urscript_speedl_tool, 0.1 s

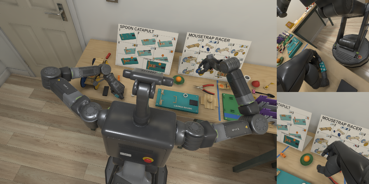R 396 815 718, -40 91 8, 20 0 98, 19, tips 15 23 124, 15 71 126, 6 43 74, -10 41 66, -22 40 59. L -121 1028 648, 0 100 0, -79 0 61, 17, tips 17 -24 106, 17 -68 107, 6 -44 71, -9 -40 62, -21 -39 56. Base. Camera 1023, 2 83 56, 100 -2 0

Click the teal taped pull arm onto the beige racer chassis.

speedl(in_tool([0.000, 0.000, 0.000, 0.00, 0.00, 0.00]), a=5) # right
rq_move(205) # right
set_thumb([0.000, 0.000, 0.000]) # right
set_index([0.000, 0.000, 0.000]) # right
set_middle([0.000, 0.000, 0.000]) # right
set_ring([0.000, 0.000, 0.000]) # right
set_little([0.000, 0.000, 0.000]) # right
speedl(in_tool([0.002, 0.002, -0.072, 0.00, 0.00, 0.00]), a=5) # left
rq_move(251) # left
set_thumb([0.000, 0.000, 0.000]) # left
set_index([0.000, 0.000, 0.000]) # left
set_middle([0.000, 0.000, 0.000]) # left
set_ring([0.000, 0.001, -0.014]) # left
set_little([0.000, 0.000, 0.000]) # left
set_base([0.000, 0.000, 0.00])
